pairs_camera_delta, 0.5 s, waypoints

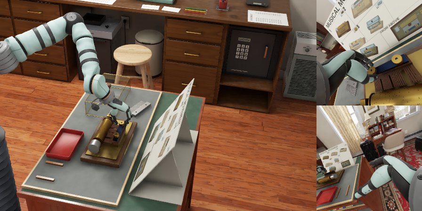R -562 219 1173, 48 -10 87, 80 45 -39, 81, tips 13 -10 103, 18 89 104, 3 90 105. L -148 67 1599, -4 81 58, -99 3 -11, 24, tips 12 -20 104, 19 -57 105, 3 -56 106. Base. Camera 1894, 4 -81 -58

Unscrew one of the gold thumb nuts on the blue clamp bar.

R: position x=+0 y=+0 z=+0 | L: position x=-3 y=-1 z=+1 rotation rx=-2.2 ry=+41.9 rz=+30.0 grip=+3 thumb thumb_x=+0 thumb_y=+1 thumb_z=+0 index index_x=-1 index_y=-2 index_z=+0 middle middle_x=+0 middle_y=-3 middle_z=-1
